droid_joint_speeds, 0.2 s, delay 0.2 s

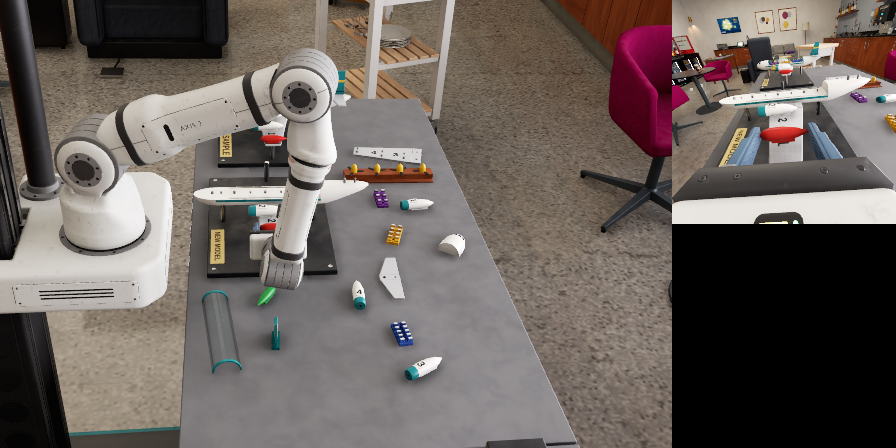R joints 15 60 131 79 73 -10, 383 132 106, 1 97 -25, 100 -1 -1, 67. Torso joints 592. Base. Camera 288 -1293 1073, 13 82 -55, 99 -12 5

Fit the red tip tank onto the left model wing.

[0.00, 0.06, -0.04, 0.01, 0.00, -0.02, 0.43, 0.000, 0.000, 0.000, 0.00]
